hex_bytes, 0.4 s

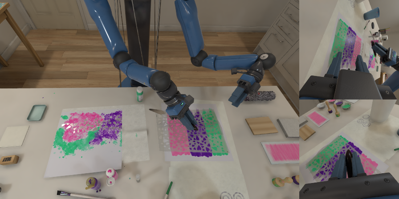R 192 554 280, 61 65 -45, -59 0 -81, 19. L 410 555 399, -56 56 -61, -68 -73 -5, 40. Camera 687, 3 81 59, 100 -4 0

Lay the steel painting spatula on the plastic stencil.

7E55BEB308CF802763D5A800800800800800800941
